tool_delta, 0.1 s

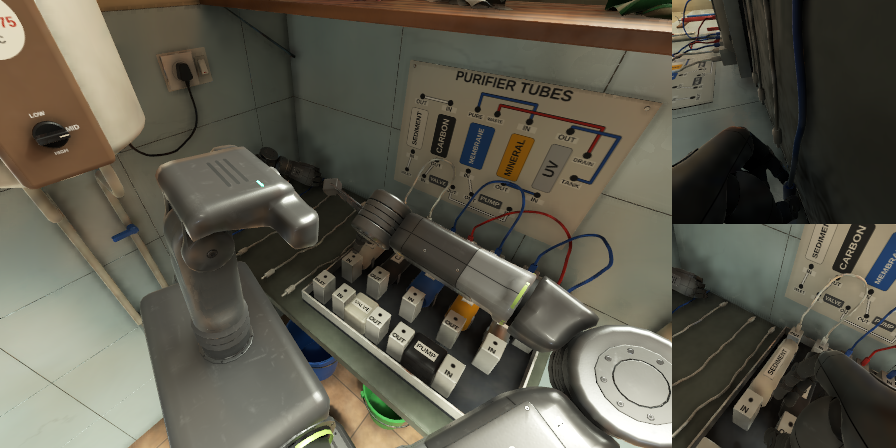R 57 464 481, -29 94 20, 56 0 83, 30, tips 15 24 124, 23 69 126, 6 69 125, -10 41 66, -21 39 60. L -72 648 1027, 56 55 62, -74 0 68, 4, tips 15 -33 123, 16 -60 124, 7 -44 66, -10 -40 58, -21 -40 53. Base. Camera 1569, 0 65 76, 100 0 0

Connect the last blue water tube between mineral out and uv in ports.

R500500500500500500501t500500500i500500500m500500500l500500500 L499500499500501500496t501491498i501508498m500500498r499499499l500500500 B500500500
